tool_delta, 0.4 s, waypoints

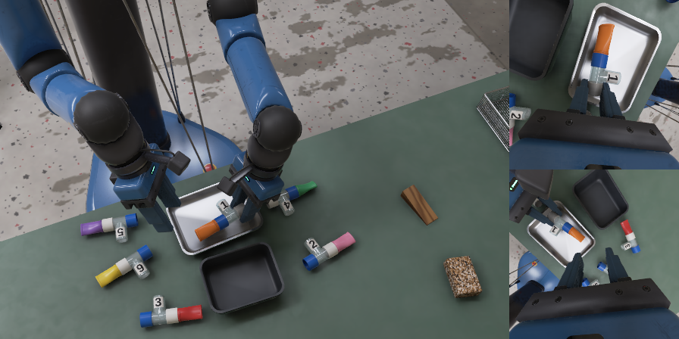R -142 797 410, 31 93 -20, -15 -16 -97, 42. L -16 901 473, -26 95 -17, -56 -1 83, 25. Camera 935, 1 85 53, 100 -1 0

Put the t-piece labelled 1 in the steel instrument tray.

R500500500 L496500511500501499515
